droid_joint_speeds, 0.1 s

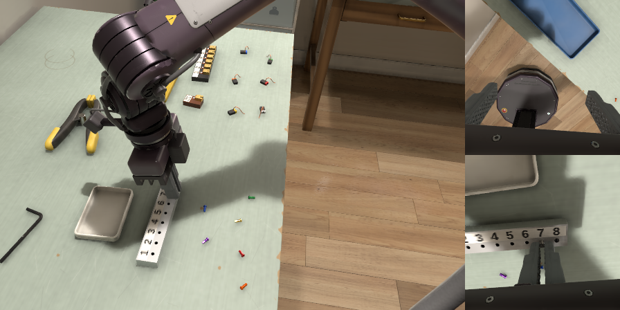R joints -48 123 15 78 -65 37 -43, 434 -519 34, -15 11 -98, -60 -80 1, 5. L joints 130 -15 -122 58 -75 55 159, 522 -84 228, 0 0 -100, 0 -100 0, 110. Torso joints 654. Camera 569 -122 545, -37 -59 -72, -87 49 5

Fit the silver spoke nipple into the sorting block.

[-0.01, -0.01, 0.00, 0.02, 0.01, -0.02, 0.01, 0.96, 0.00, 0.00, 0.00, 0.00, 0.00, 0.00, 0.00, 0.00, 0.000]
